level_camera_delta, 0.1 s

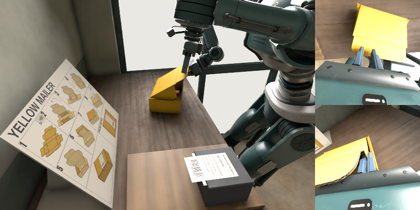R 89 386 886, -83 55 14, 23 10 97, 2. L 104 293 744, -18 98 3, 17 0 99, 22. Base. Camera 1296, -1 53 85, 100 3 0

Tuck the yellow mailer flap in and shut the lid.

R500500500500500501501 L503505499501500500500
